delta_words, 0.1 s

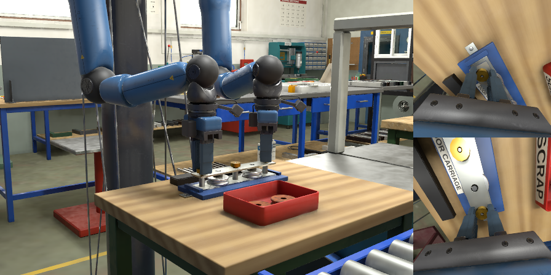R -10 249 1026, 0 100 0, 53 0 -85, 24. L 155 248 1153, 0 100 0, -8 0 -100, 25. Base. Camera 1191, 0 17 99, 100 0 0

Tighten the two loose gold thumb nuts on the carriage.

R right 0 tipaway 0 close 11 L near 1 cw 1 close 12 B500500500
